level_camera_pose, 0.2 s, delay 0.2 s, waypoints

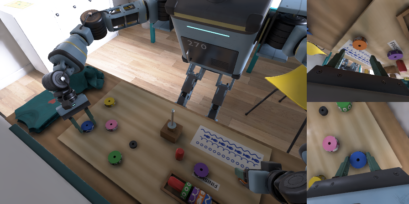R -296 583 388, 34 87 -35, -74 1 -67, 48. L 276 542 178, 3 86 51, -100 0 6, 76. Base. Camera 1416, -3 75 66, 100 4 0
R426646347534587465426501433048 L569635295503586551400500506076 B500500500

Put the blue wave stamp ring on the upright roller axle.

R428634347533587464426501433039 L569635295504586550400500507076
